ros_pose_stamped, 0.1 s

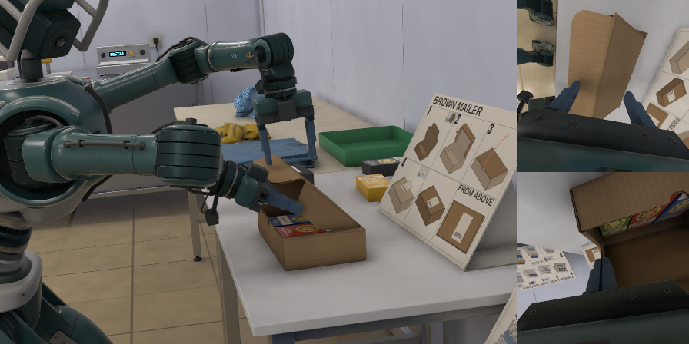R 486 -149 920, 88 0 -48, 2 100 4, 2. L 507 -34 996, 10 1 -99, 99 1 10, 80. Base. Camera 213 -1439 1302, 16 96 -23, 98 -17 -7
right_pose: {position: {x: 0.4863, y: -0.1487, z: 0.9196}, orientation: {x: 0.021, y: 0.859, z: 0.013, w: 0.512}}
right_gripper: {position: 0.0017}
left_pose: {position: {x: 0.5073, y: -0.0344, z: 0.9963}, orientation: {x: 0.704, y: 0.708, z: 0.039, w: 0.032}}
left_gripper: {position: 0.0798}
base: {forward: 0.0000, left: 0.0000, turn_left: 0.000}

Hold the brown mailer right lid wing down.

right_pose: {position: {x: 0.4871, y: -0.1493, z: 0.9196}, orientation: {x: 0.021, y: 0.859, z: 0.013, w: 0.512}}
right_gripper: {position: 0.0157}
left_pose: {position: {x: 0.5046, y: -0.0350, z: 0.9863}, orientation: {x: 0.704, y: 0.708, z: 0.039, w: 0.032}}
base: {forward: 0.0000, left: 0.0001, turn_left: 0.000}
